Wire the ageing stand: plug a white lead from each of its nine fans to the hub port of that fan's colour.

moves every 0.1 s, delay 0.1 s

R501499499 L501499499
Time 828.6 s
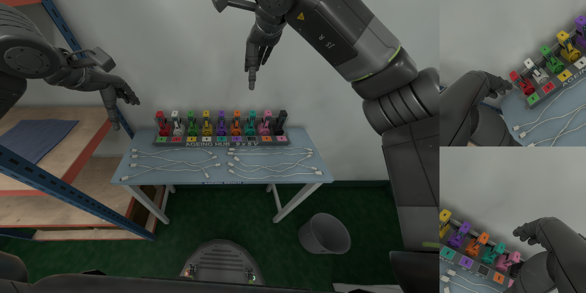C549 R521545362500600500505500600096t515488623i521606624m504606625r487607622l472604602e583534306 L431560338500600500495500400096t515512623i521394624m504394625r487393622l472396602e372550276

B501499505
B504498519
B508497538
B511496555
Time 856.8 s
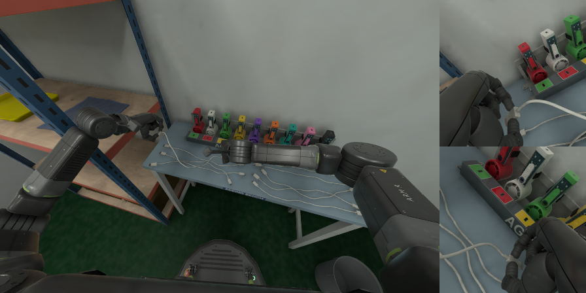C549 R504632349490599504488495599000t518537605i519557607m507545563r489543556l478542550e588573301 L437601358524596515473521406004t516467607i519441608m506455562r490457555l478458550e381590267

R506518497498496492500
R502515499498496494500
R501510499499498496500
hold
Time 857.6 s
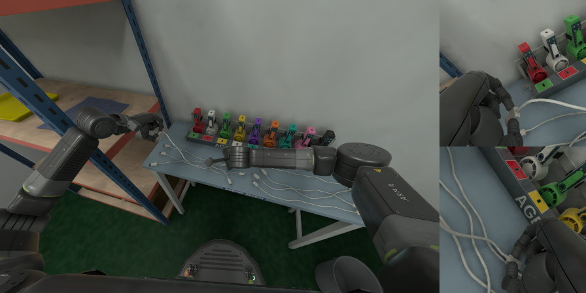C549 R508641347502600500482500598000t518537605i519557607m507545563r489543556l478542550e586574302 L437601358524596515473521406004t516467607i519441608m506455562r490457555l478458550e381590267

Rt500500499i500499500
Rt500499499i500501500
Rt500499500i500502500
Rt500498500i500502500
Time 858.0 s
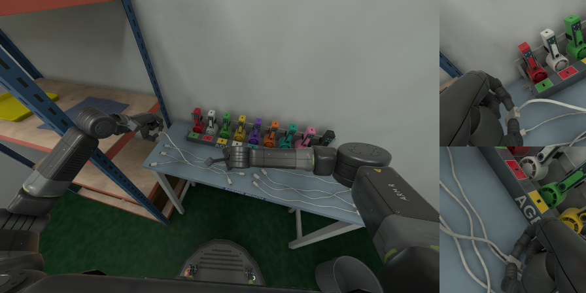C549 R508641347502600500482500598002t518535605i518558608m507545563r489543556l478542550e586574302 L437601358524596515473521406004t516467607i519441608m506455562r490457555l478458550e381590267

Rt500497501i500502499
Rt499494501i499505500m500499504r500498504l501498503
Rt499496500m500498507r500499503l500499503
Rm500498507r500498507l501498506
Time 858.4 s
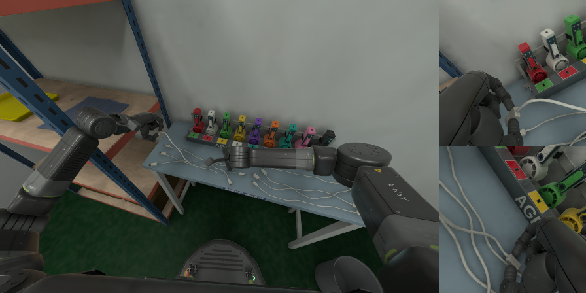C549 R508641347502600500482500598008t518530606i518562607m507545565r490542558l478541552e586574302 L437601358524596515473521406004t516467607i519441608m506455562r490457555l478458550e381590267

Rm500499507r500500504l500499503
R501495499500500501500r500500504l501498504
R502489499m500500503r500500502l501499503
R505482499499502504500t500501501m500501502r500499504l501500503
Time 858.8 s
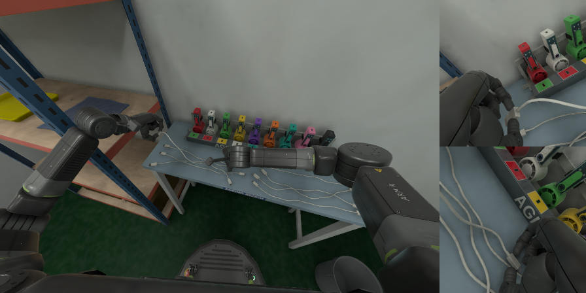C549 R508640347502600500482500598009t517529606i518564607m507543573r490541563l478539557e586573302 L437601358524596515473521406004t516467607i519441608m506455562r490457555l478458550e381590267

R509478499499504508500t501504499i501496498m500501500r500499502
R511481500499504508500t500502500i500498500m500500501r500499502
Rt500503499i500497499
Rt501508497i501493497m500500498r500500498l500500498
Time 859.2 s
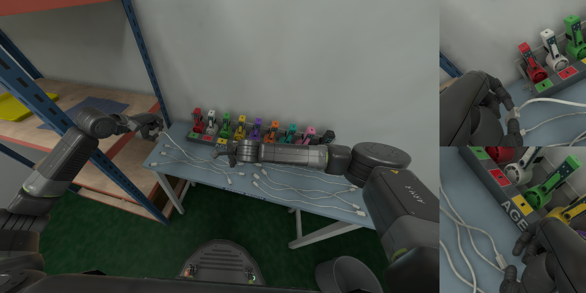C549 R511633347493600499486500599006t518532606i518562607m507544574r490540566l479539559e592571300 L437601358524596515473521406004t516467607i519441608m506455562r490457555l478458550e380590267

Rt500500501i500500501m499500500r501500500l500500501
Rt500503499i500496499m500500499r500500499l500500499
Rt499496502i499503502m500500502r500500501l500500501
R501499499500501501500i500502501
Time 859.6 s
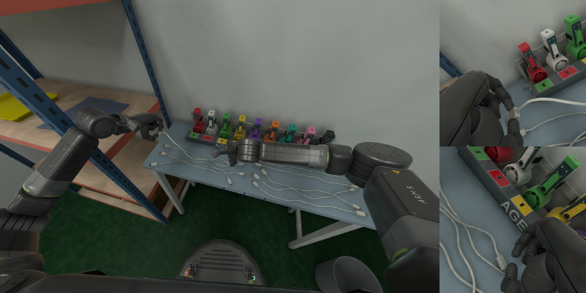C549 R511633347493600499486500599001t518535605i518559606m506543573r490540565l478539559e593571300 L437601358524596515473521406004t516467607i519441608m506455562r490457555l478458550e381590267

R500500499500508501500r500500501
R500502500500514500500e489505504
R499504500500518500500
R499504501500519500500
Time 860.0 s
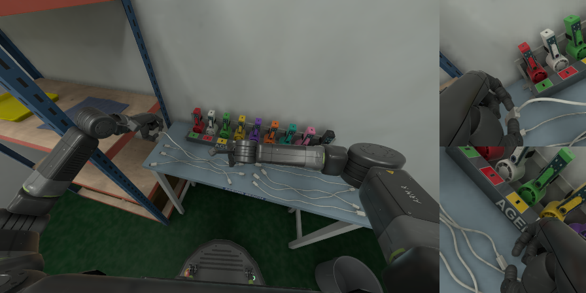C549 R510634348492600499499501600005t517532606i518561608m506543574r490540566l478539559e590572300 L437601358524596515473521406004t516467607i519441608m506455562r490457555l478458550e380590267

R499504501501519500500
R499504501501519499500
R499504500500518499500e481507505
R498504500500518500500e481506505
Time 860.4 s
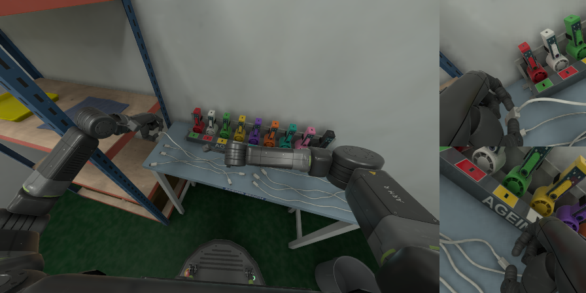C549 R509636349493600502528500596005t517532606i518562608m506543574r490540566l478539559e582577302 L437601358524596515473521406004t516467607i519441608m506455562r490457555l478458550e381590267

R499505501500517500500e482507503
R499506500500515500500e483508502
R499508500500511500500
R500510500500506500500
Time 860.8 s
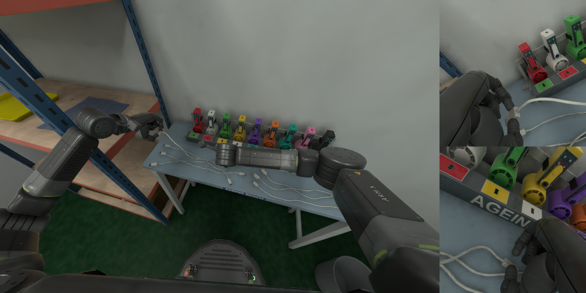C549 R509638349493600503546500589005t517532606i518562608m506543574r490540566l478539559e577579303 L437601358524596515473521406004t516467607i519441608m506455562r490457555l478458550e381590267

R502507501
R503502502
R504499504
R504499505
